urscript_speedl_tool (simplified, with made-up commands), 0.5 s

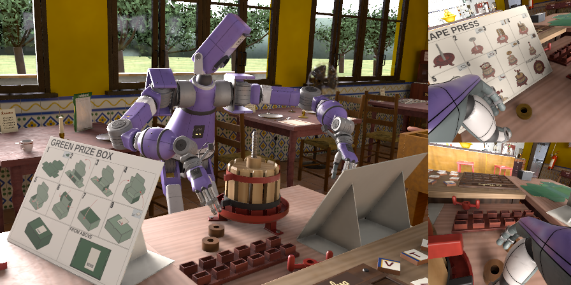R 18 517 1358, 42 91 4, 10 0 -99, 72, tips 15 3 125, 24 90 126, 7 90 126, -10 40 66. L 489 482 1591, -32 94 -12, -35 0 94, 30, tips 15 -24 125, 23 -69 125, 6 -69 125, -10 -40 66. Base. Camera 616, 1 22 98, 100 -3 0

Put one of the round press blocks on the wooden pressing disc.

right: speedl(in_tool([-0.015, 0.032, 0.047, 0.00, -0.02, 0.01]), a=5)
right: rq_move(63)
right: set_thumb([0.000, 0.000, 0.000])
right: set_index([0.000, 0.000, 0.000])
right: set_middle([0.000, 0.000, 0.000])
right: set_ring([0.000, 0.000, 0.000])
left: speedl(in_tool([0.000, 0.000, 0.000, 0.00, 0.00, 0.00]), a=5)
left: rq_move(176)
left: set_thumb([0.000, 0.000, 0.000])
left: set_index([0.000, 0.000, 0.000])
left: set_middle([0.000, 0.000, 0.000])
left: set_ring([0.000, 0.000, 0.000])
set_base([0.000, 0.000, 0.000])
